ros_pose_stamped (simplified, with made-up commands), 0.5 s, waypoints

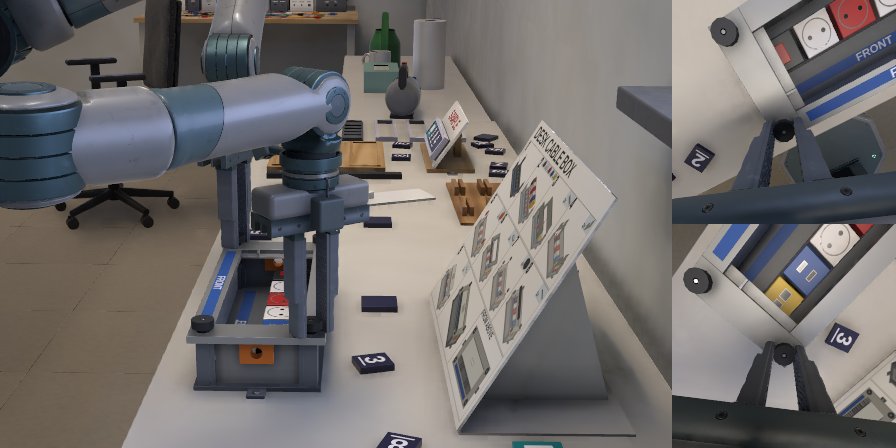R 614 -306 83, 0 0 -100, 83 56 0, 25. L 486 30 83, 0 0 -100, -35 -94 -1, 25. Base. Camera 672 -1434 533, -3 96 -28, 100 3 0
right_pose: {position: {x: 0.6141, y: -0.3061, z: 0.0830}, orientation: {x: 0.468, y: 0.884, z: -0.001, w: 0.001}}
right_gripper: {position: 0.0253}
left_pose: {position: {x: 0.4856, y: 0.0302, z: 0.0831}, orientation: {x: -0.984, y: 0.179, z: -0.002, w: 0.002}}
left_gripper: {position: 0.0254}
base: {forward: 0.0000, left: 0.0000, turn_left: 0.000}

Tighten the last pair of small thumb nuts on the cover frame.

right_pose: {position: {x: 0.6147, y: -0.3049, z: 0.0818}, orientation: {x: 0.902, y: 0.431, z: -0.002, w: -0.001}}
right_gripper: {position: 0.0000}
left_pose: {position: {x: 0.4863, y: 0.0300, z: 0.0813}, orientation: {x: -0.680, y: 0.733, z: 0.002, w: 0.003}}
left_gripper: {position: 0.0000}
base: {forward: 0.0002, left: 0.0002, turn_left: 0.000}
